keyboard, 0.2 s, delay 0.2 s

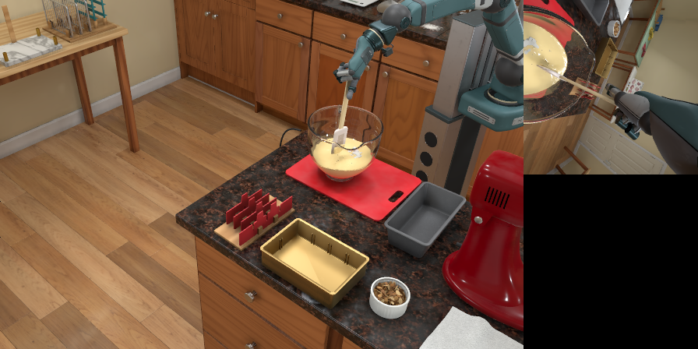R 193 671 1345, -81 53 25, -14 23 -96, 0, tips 66 95 79, 23 46 58, 5 45 53. Base. Camera 1915, 1 60 80, 100 -1 0

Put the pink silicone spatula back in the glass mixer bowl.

> d6 f32 s1 l1
